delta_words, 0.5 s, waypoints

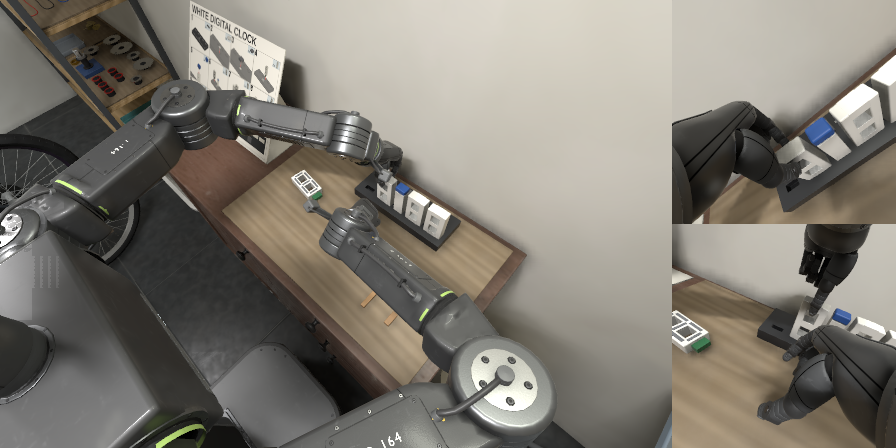R -26 623 395, -32 91 27, 69 3 73, 39, tips 13 4 105, 13 75 106, 6 37 62, -9 34 55, -18 33 49. L 62 584 477, 0 100 -3, -70 -3 -71, 11, tips 12 -22 104, 14 -55 105, 5 -38 53, -9 -36 47, -18 -35 43. Base. Camera 696, -8 85 53, 100 9 0

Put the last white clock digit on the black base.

R left 77 down 14 away 104 cw 7 tipright 1 close 1t500500500i500500500m500500500r500500500l500500500 L left 58 up 70 away 30 cw 8 tipright 9 open 10t500507500i499492500m500501508r500501505l500501506 B500500500
